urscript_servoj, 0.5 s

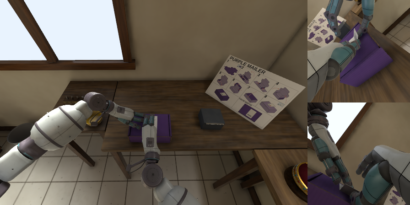R joints -2 13 -42 118 93 45 -99, 511 23 120, 85 -3 -53, 53 -1 85, 51, tips 21 18 151, 29 90 154, 6 90 154. L joints 35 45 -40 106 76 -62 -61, 570 145 50, 21 -6 -98, 2 100 -5, 37, tips 72 -128 92, 36 -179 117, 6 -193 122. Torso joints 551. Base. Head 0 49. Camera 128 1 729, 66 0 -75, 0 -100 0
servoj([-0.0290, 0.2259, -0.7315, 2.0561, 1.6304, 0.7882, -1.7267]) # right
rq_move(145) # right
set_thumb([0.021, 0.018, 0.151]) # right
set_index([0.029, 0.090, 0.154]) # right
set_middle([0.006, 0.090, 0.154]) # right
servoj([0.6136, 0.7843, -0.7021, 1.8512, 1.3321, -1.0823, -1.0665]) # left
rq_move(175) # left
set_thumb([0.072, -0.128, 0.092]) # left
set_index([0.036, -0.179, 0.117]) # left
set_middle([0.006, -0.193, 0.122]) # left
set_torso([0.551])
set_base([0.000, 0.000, 0.0000])
set_head([-0.0009, 0.8486])

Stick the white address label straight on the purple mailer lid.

servoj([-0.0264, 0.2250, -0.7307, 2.0570, 1.6322, 0.7874, -1.7279]) # right
rq_move(149) # right
set_thumb([0.022, 0.020, 0.153]) # right
servoj([0.6279, 0.7720, -0.7349, 1.8431, 1.2706, -1.0955, -1.0453]) # left
rq_move(204) # left
set_index([0.041, -0.174, 0.123]) # left
set_middle([0.007, -0.187, 0.129]) # left
set_torso([0.550])
set_base([0.000, 0.000, -0.0005])
